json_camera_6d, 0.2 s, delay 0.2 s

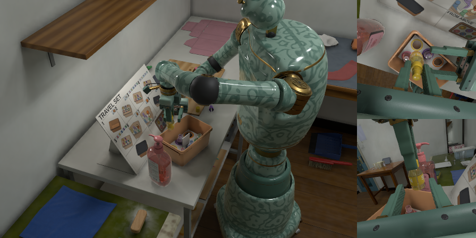R -27 -2 1517, -13 62 -77, -99 -7 11, 48. L -34 -11 1461, 3 78 62, 24 -61 75, 22. Base. Camera 1898, -2 -78 -63
{"right": {"position": [-0.027, -0.002, 1.517], "rotation": [-0.020, -0.778, -0.628, -0.991, -0.067, 0.114], "gripper": 0.048}, "left": {"position": [-0.034, -0.011, 1.461], "rotation": [-0.971, -0.126, 0.205, 0.239, -0.613, 0.754], "gripper": 0.022}, "base": [0.000, 0.000, 0.000]}

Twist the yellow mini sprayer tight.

{"right": {"position": [-0.013, -0.048, 1.582], "rotation": [-0.033, -0.742, -0.669, -0.990, -0.069, 0.126], "gripper": 0.048}, "left": {"position": [-0.033, 0.001, 1.471], "rotation": [-0.971, -0.126, 0.205, 0.239, -0.612, 0.754], "gripper": 0.013}, "base": [0.000, 0.000, 0.000]}
